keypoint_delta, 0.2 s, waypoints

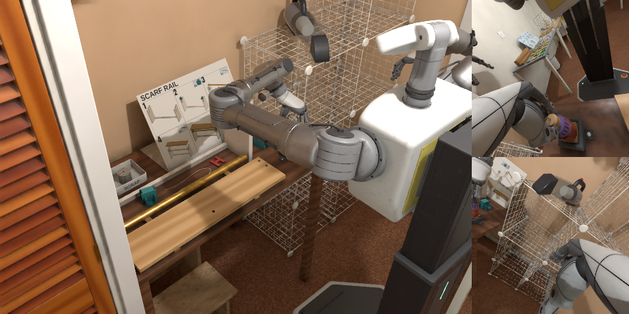R 635 867 1505, 0 100 0, -63 0 77, 104, tips 9 -10 133, 25 112 135, 7 113 135, -11 113 131. L 198 986 1380, 0 100 1, -96 -1 28, 20, tips 16 -33 134, 25 -69 135, 6 -68 134, -11 -65 132. Base. Camera 1107, -1 63 78, 100 1 0

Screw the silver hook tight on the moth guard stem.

R500500500500500500500499500 L502500502521501503478500489t500488497i499508498m500503499 B500499500
